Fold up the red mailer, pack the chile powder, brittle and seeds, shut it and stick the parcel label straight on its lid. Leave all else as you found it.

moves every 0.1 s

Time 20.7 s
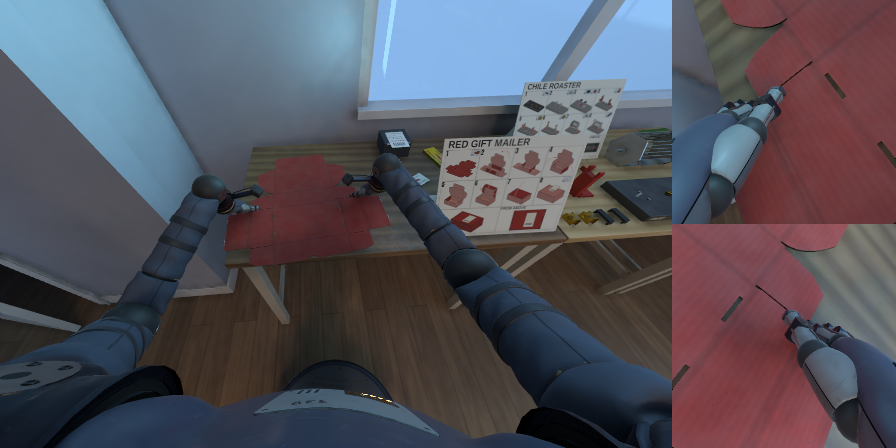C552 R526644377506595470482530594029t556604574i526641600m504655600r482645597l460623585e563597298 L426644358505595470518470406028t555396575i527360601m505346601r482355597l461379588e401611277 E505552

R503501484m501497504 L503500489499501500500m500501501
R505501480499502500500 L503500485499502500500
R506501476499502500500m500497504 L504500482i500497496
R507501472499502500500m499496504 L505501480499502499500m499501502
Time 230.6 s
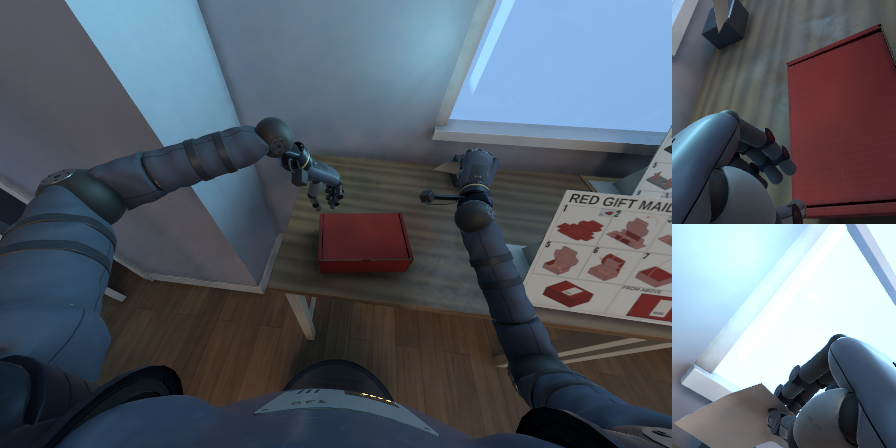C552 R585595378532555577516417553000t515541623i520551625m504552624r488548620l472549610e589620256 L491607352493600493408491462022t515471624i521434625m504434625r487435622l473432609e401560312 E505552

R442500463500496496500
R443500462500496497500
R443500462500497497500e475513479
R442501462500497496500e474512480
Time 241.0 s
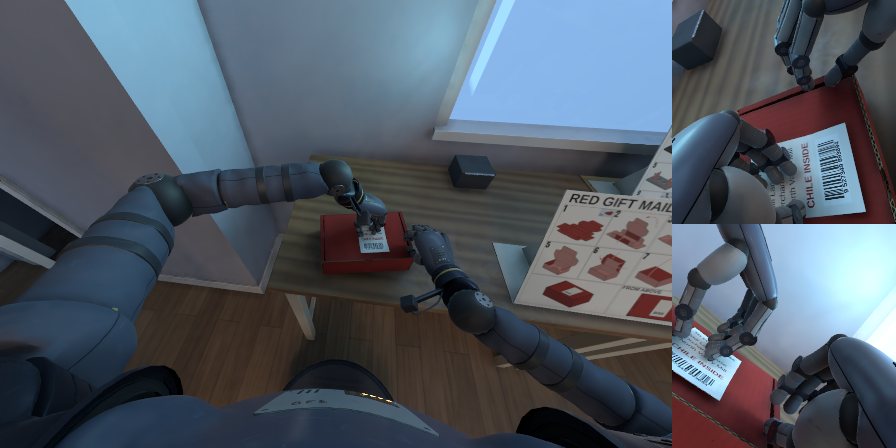C552 R546621330491578561489438578012t515534624i521560625m504560625r488561621l473562610e618601232 L520622342494600494408492462021t515471624i521435626m504435626r487435622l473432609e422569319 E505552

R499506500 L504502483
L505502479e502498501
L506501478e502499501
Rt500497501 L506501478
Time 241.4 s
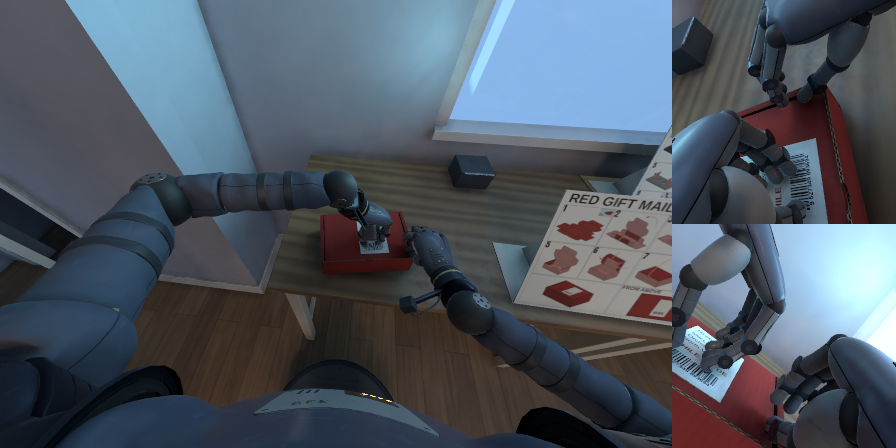C552 R546622330490578561489438578009t515536624i521560625m504560625r488561621l473562610e617602232 L522623333494600494408492462021t515471624i521435626m504434625r487435622l473432609e423569320 E505552

L505501479i500499500
Rt500496501 L502501480
L493501486
Rt500495501 L484501494
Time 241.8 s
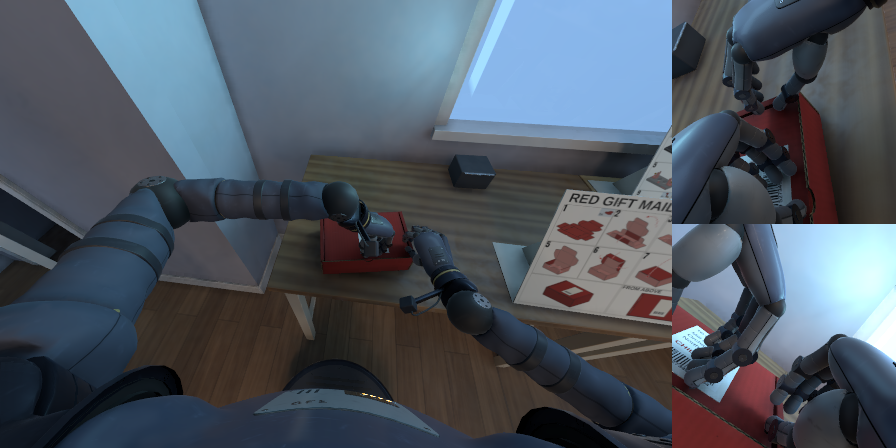C552 R546622330490578561489438578010t515536624i521560625m504560625r488561621l473562610e617602232 L521623325493600494408492462022t515471624i521434626m504434625r487435622l473432609e422570319 E505552

L481501503m500500501
Rt500494501 L484501509
Rt500494501 L491500516
Rt500494501 L496501522
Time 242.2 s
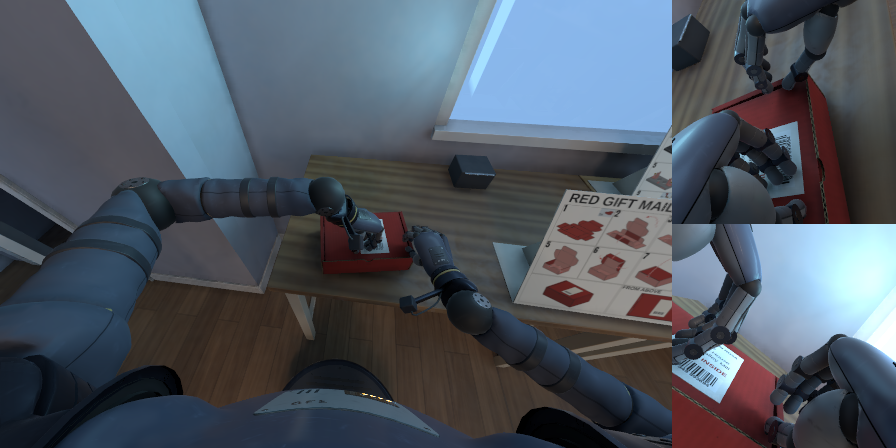C552 R546622330490578562489438577010t515535624i521560625m504560625r488561621l473562610e618602232 L516623330494600494408492462021t515471624i521434626m504435625r487435622l473432609e416569318 E505552

L499501524
Rt500493502 L500501523
L502501523m499497501e506495503
L503501523
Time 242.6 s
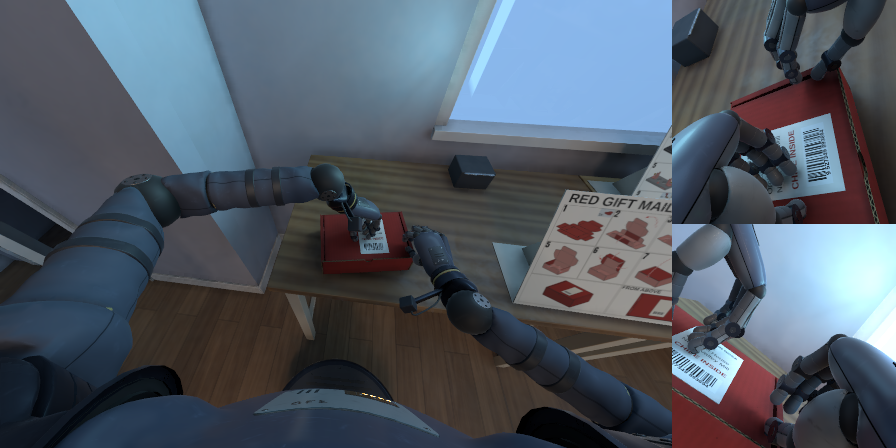C552 R546622331490578562489438577011t515534624i521560625m504560625r488561621l473562610e618602232 L516623340494600494408492462020t515471624i521435625m504436625r487435622l473432609e418568318 E505552

L506502521
Rt500493501 L509502519m500496501
L508502517
Rt500492501 L506501513m500495502
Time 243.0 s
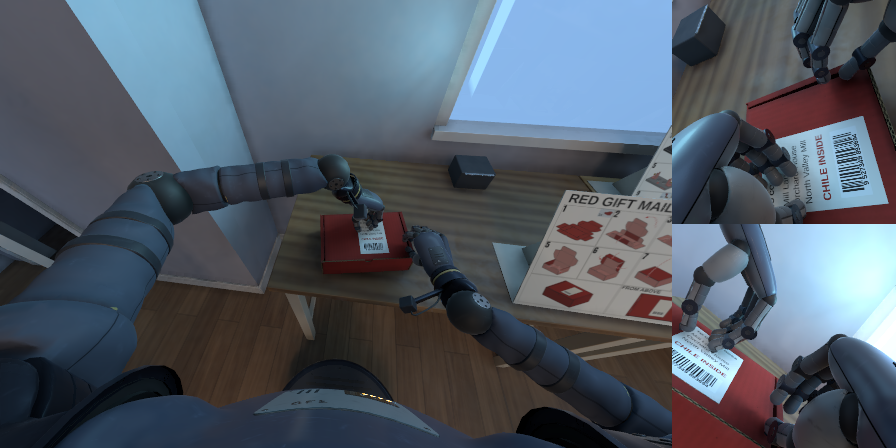C552 R546622331490578562489438577011t515534624i521560625m504560625r488561621l473562610e617602232 L519623347494600493408492462020t515471624i521436625m504436624r487435622l473432609e423568320 E505552

L503496507
R500501500t500492502 L502491503m500495502
R500496500e504495505 L501486501m500498501
R500491499t500492502e505494507 L501483500m500502499
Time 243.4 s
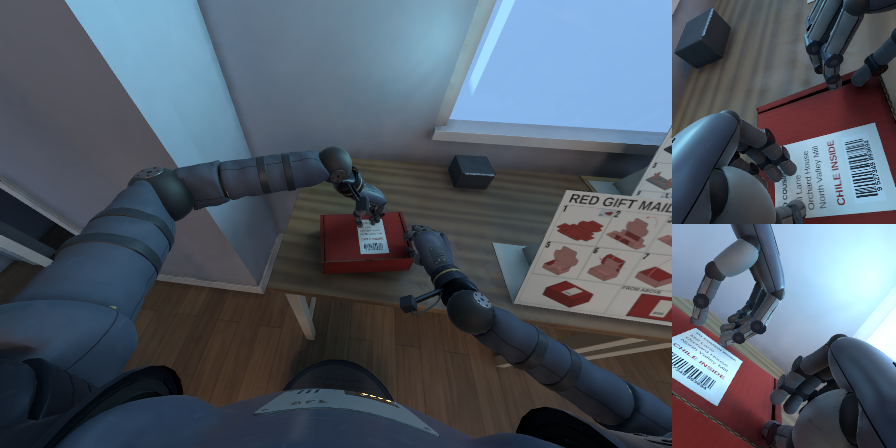C552 R546621330491578561489438578016t515529625i521560625m504560625r488561621l473562610e618601232 L520619348494600494408492462023t515471624i521434626m504431627r487435622l473432609e424566320 E505552

R500483500e505494507 L500481500m500503499
R500479500t500503499 L500481500
R500485500t500506499 L500488500
Rt500506499
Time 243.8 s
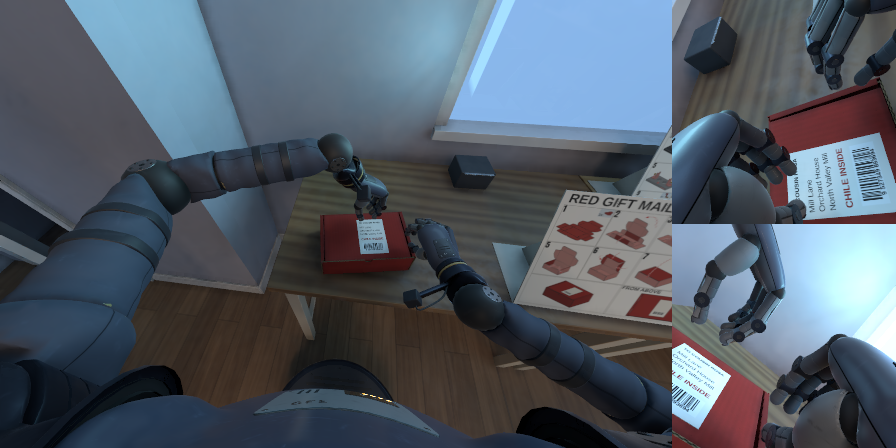C552 R546614330491578561489438578015t515530625i521560625m504560625r488561621l473562610e620599235 L520612348493600494408492462021t515471624i521434626m504434626r487435622l473432609e423563321 E505552

R500499500
L500500500
R501499502499500500500t500497500i500504500m500505500r500504500l500505500 L498500499500499500500t500505501i500495500m500496500r500495500l500496500
R509496513497499499500t500488500i500512500m500513500r500511500l500512500 L488498496501497499500t500514501i500487500m500487500r501488500l500489500
R519493523495499499500t500482500i500518500m500515500r500517500l500515500 L476497493502494498500i500487500m500487500
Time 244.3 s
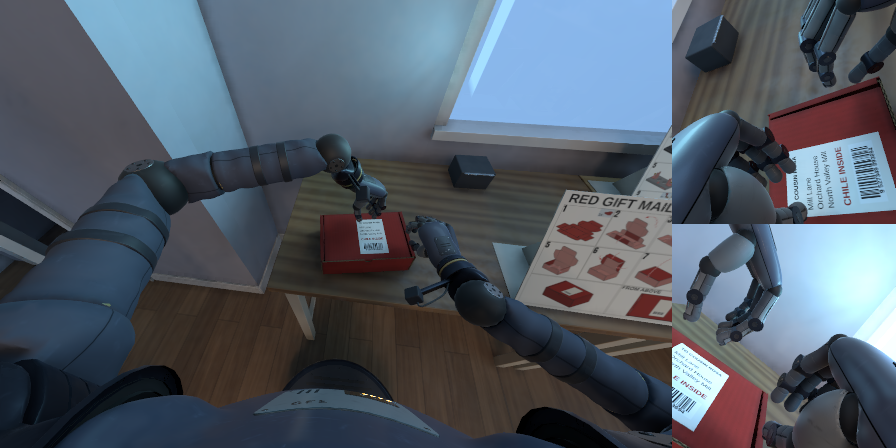C552 R547614333491580560488440579020t515529625i521564625m504565625r488564621l473567610e621597237 L518612347494600494409492460031t515476625i521430626m504430626r487430622l473428609e421563320 E505552

R528489519492499498500m500515500r500515500l500513500 L462495490503490496500t500510500r500490500l500492500
R533487509489498498500l500509499 L453494486504488496500l500495500e447497478
R534485506489498498500r500504500 L448493484505487496500e445496472
R532486509490499498500 L448493483505487495500r500499500e446498466
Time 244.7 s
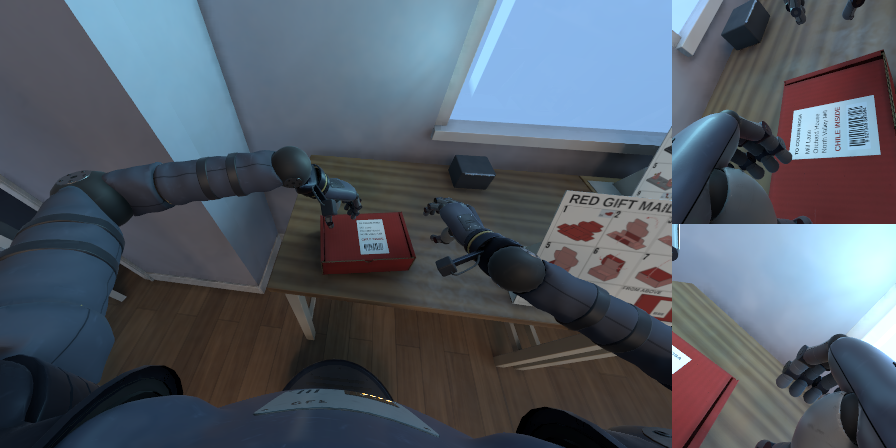C552 R561609338492587548485452586049t515515625i521579625m504579625r488579621l473581609e630581240 L499610342501600500416501445049t515485625i521421626m504421626r487420622l473419609e400562311 E505552

R525489510491499499500l500501500 L448494484504486495500e448498461
R519492510493499499500 L448494485504486496500
R514495507496499499500 L450493485504487496500
R510496504497500499500 L454494486504488496500
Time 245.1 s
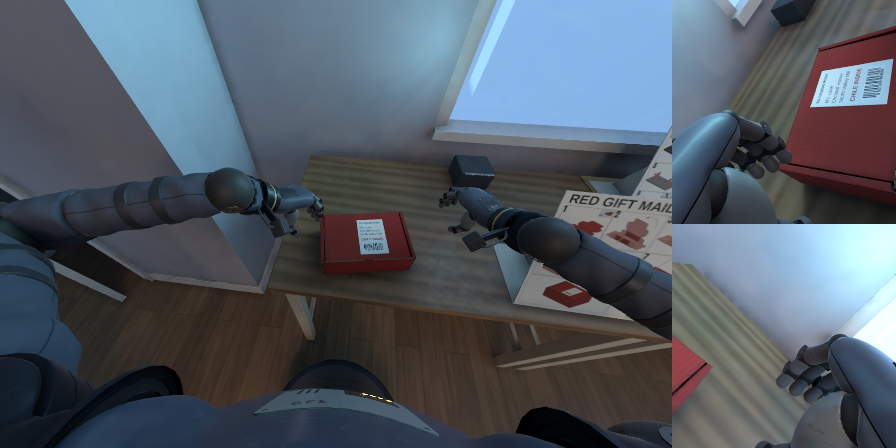C552 R570605342493592538483461590050t515514625i521579625m504580625r487580621l473582609e633572241 L477607336507599508430511430050t515486625i521421626m504421626r487420622l473418609e379561293 E505552

R505498502498500500500 L462495488503490497500
L471496491502493498500
L479498494502495498500
L485499496501496499500
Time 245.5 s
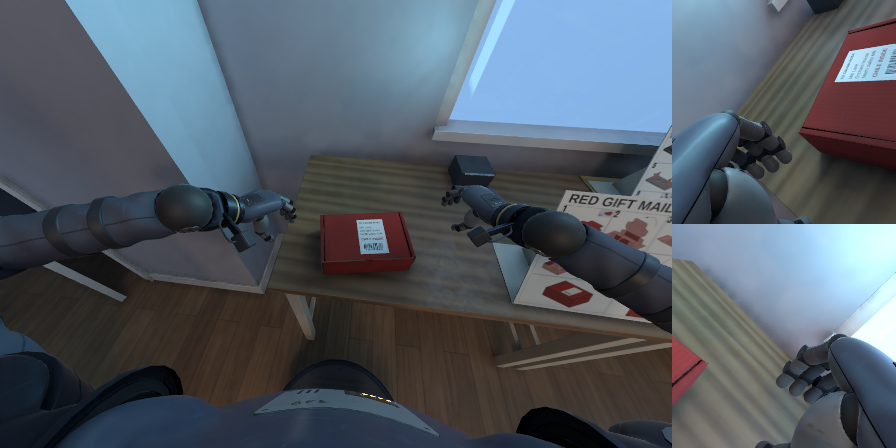C552 R572605342493593537483463591050t515514625i521579625m504580625r487580621l473582609e633571242 L464605332510599514439517423050t515486625i521421626m504421626r487420622l473418609e368558277 E505552

L492499498
L498499500500499500500
hold
hold
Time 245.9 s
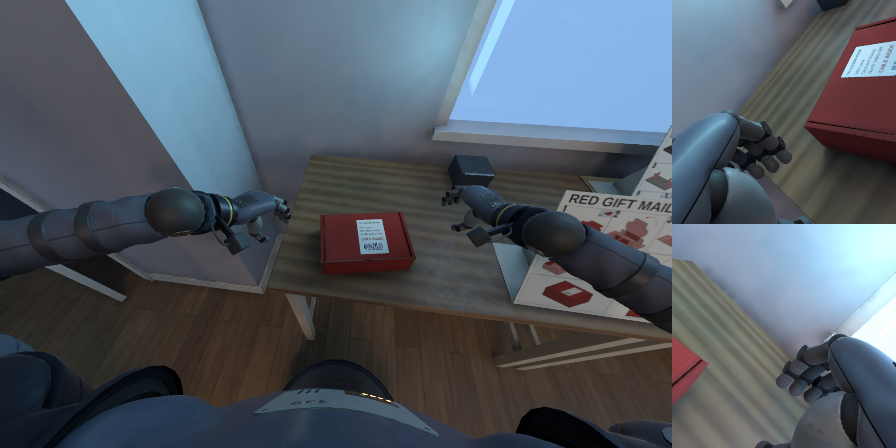C552 R571605342493593537483463591050t515514625i521579625m504580625r487580621l473582609e633571242 L462605331511598514441517421050t515486625i521421626m504421626r487420622l473418609e367557275 E505552

hold
hold
hold
hold
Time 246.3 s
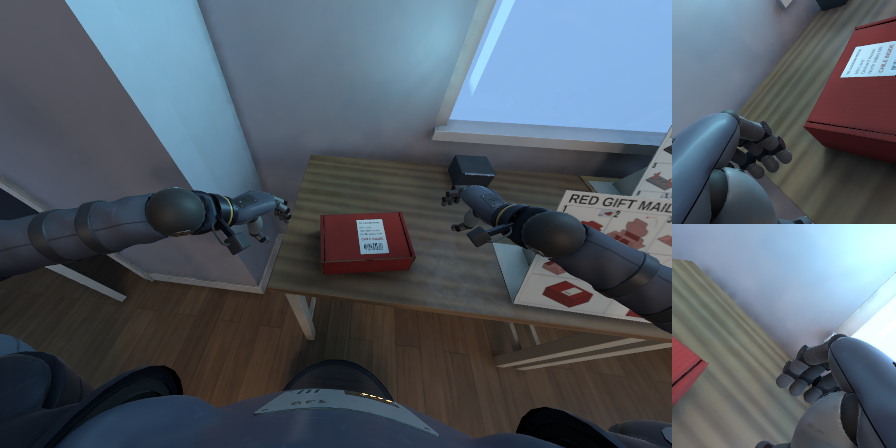C552 R571605342493593537483463591050t515514625i521579625m504580625r487580621l473582609e633571242 L462605331510598514441517421050t515486625i521421626m504421626r487420622l473418609e367557275 E505552

hold
hold
hold
hold
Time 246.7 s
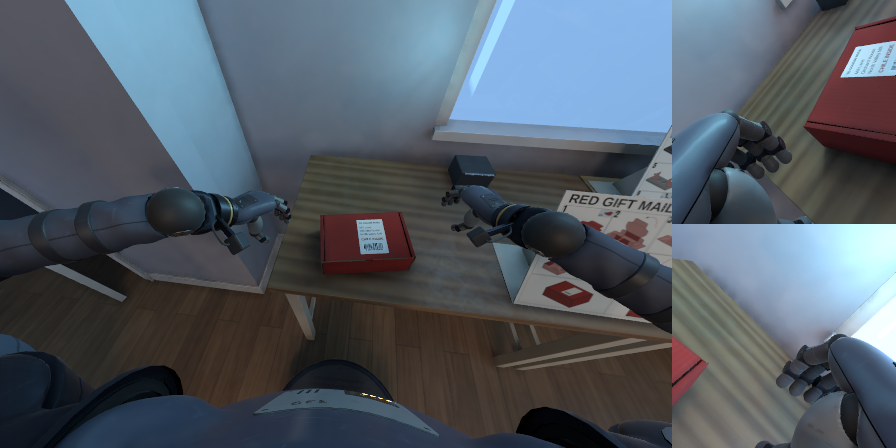C552 R571605342493593537483463591050t515514625i521579625m504580625r487580621l473582609e633571242 L462605331510598514441517421050t515486625i521421626m504421626r487420622l473418609e367557275 E505552

done
